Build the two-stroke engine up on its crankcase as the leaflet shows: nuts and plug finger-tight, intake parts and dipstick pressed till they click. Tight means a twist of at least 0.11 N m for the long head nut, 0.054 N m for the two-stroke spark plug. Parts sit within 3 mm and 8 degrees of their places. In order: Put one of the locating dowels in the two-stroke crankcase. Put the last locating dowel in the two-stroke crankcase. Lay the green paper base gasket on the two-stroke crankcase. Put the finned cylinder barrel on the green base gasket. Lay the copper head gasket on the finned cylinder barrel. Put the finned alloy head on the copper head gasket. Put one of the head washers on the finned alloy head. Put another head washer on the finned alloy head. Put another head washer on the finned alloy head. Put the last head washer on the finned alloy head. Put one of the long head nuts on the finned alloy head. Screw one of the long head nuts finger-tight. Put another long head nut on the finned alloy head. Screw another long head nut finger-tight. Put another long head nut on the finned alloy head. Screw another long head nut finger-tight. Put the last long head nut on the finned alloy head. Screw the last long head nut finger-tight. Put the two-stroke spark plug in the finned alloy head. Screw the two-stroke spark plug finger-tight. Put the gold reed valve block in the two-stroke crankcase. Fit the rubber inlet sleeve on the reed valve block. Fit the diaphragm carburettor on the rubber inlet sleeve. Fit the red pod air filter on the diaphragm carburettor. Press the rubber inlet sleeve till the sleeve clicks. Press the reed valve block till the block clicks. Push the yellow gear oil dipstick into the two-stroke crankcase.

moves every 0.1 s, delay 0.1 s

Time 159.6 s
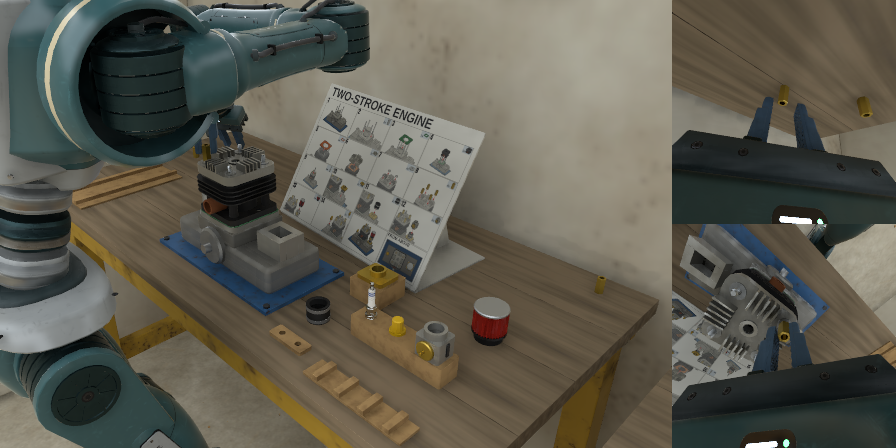C528 R440607513501600499400501490014e498548468 L430650634515588544406500533028e370569566

R500500500500507500500e500497500
R500500500500519500500
R500500500500533500500
R500500500500547500500
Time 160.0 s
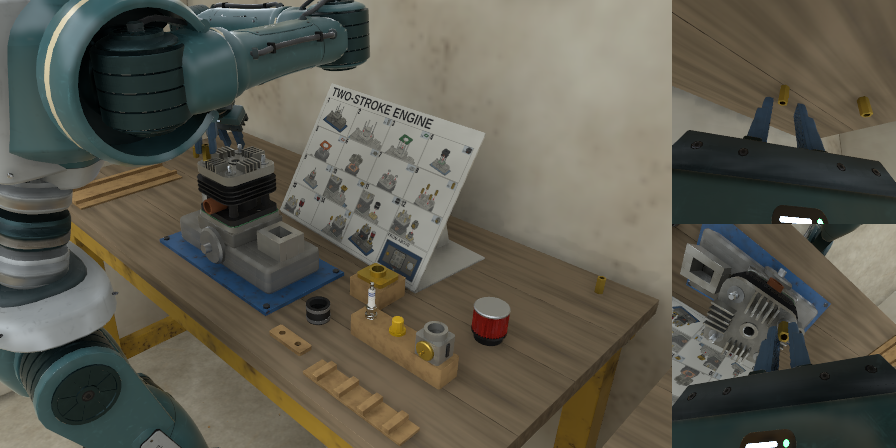C528 R440607513500600499401500517013e498547468 L430650634515588544406500533028e370569566

R500500500500555500500e500498500
R500500500500559500500
R500500500500558500500
R500500500499558500500e500498500 Le500500501
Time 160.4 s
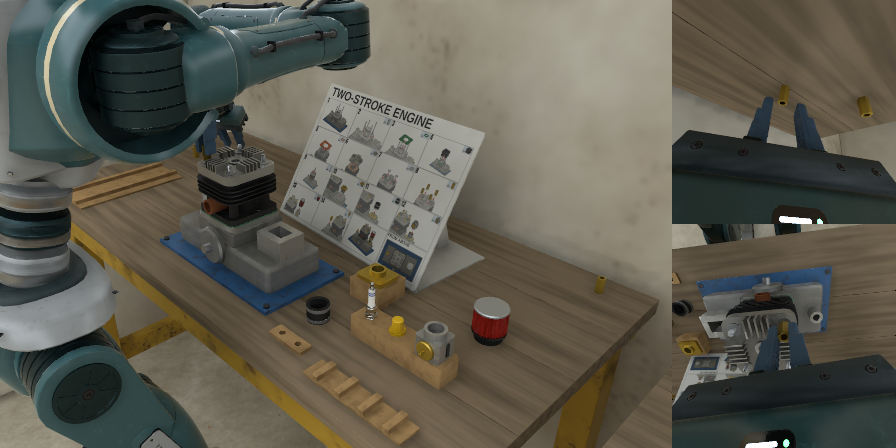C528 R440607513500600499438500578013e498547467 L430650634515588544406500533028e370569566

R500500500500559500500
R500500500500559500500
R500500500500560500500e501499499
R500500500500559500500
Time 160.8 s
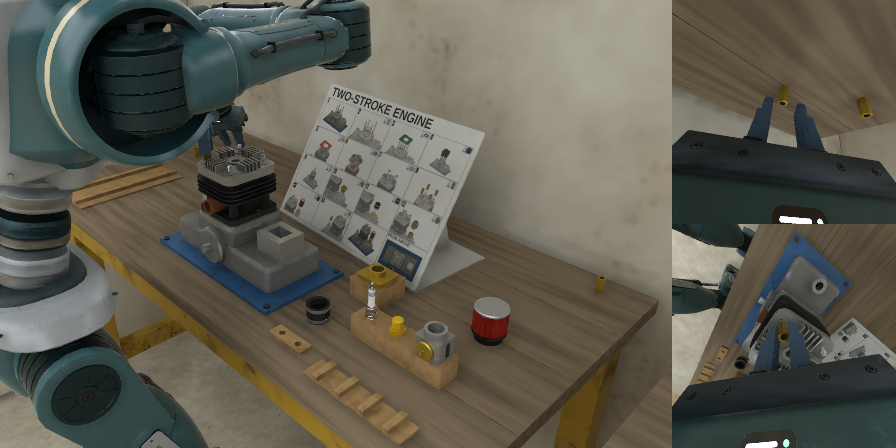C528 R440607513500600500521500598013e499547467 L430650634515588544406500533028e370569566

R500500500500558500500
R500500500500558500500e500498500
R500500500500558500500
R500500500500559500500
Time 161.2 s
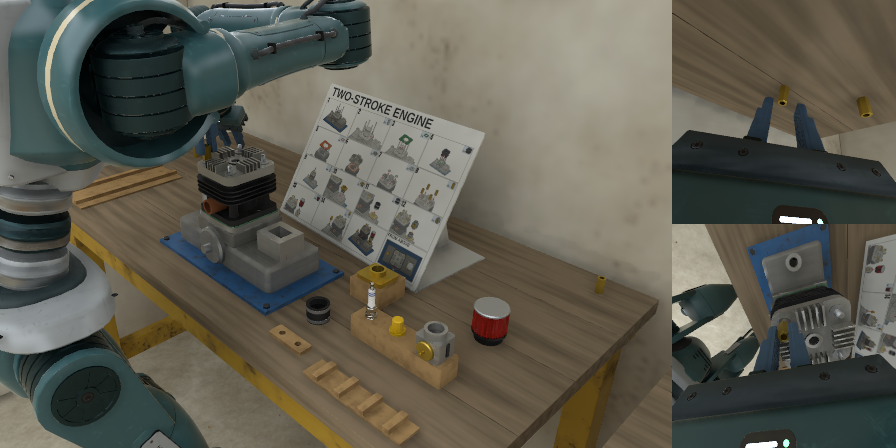C528 R440607513500600501588500547013e499546467 L430649634515588544406500533028e370569566

R500500500500559501500e501498499
R500500500500560500500
R500500500500558500500
R500500500500558500500
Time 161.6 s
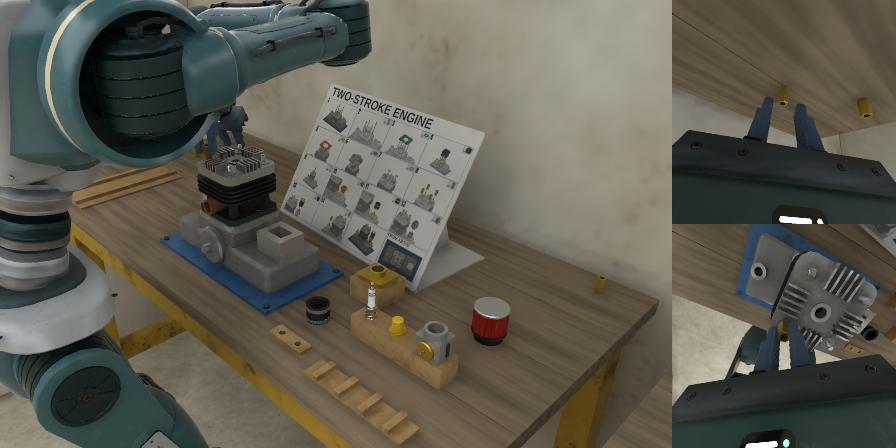C528 R440607513501600501593500462013e498546467 L430650634515588544406500533028e370569566

R500500500500559500500e500497500
R500500500500559500500
R500500500500558500500
R500500500500559500500e500499500
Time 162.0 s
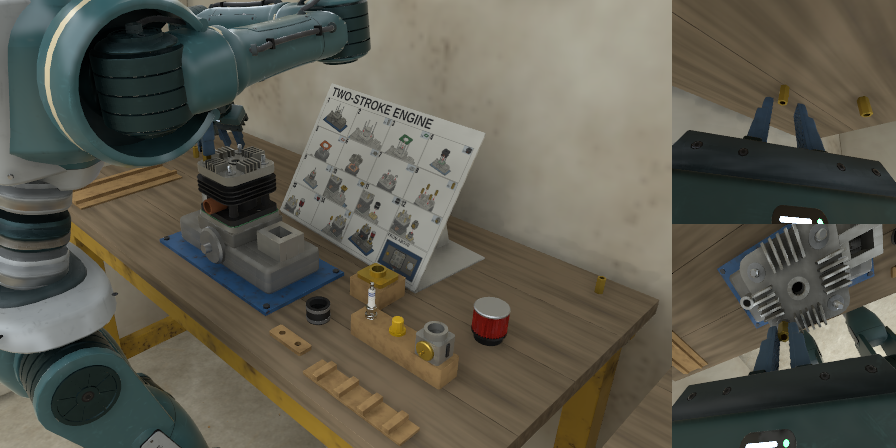C528 R440607513501600500520500402013e498545468 L430650634515588544406500533028e370569566

R500500500500552500500
R500500500500541500500
R500500500500526500500
R500500500500511500500
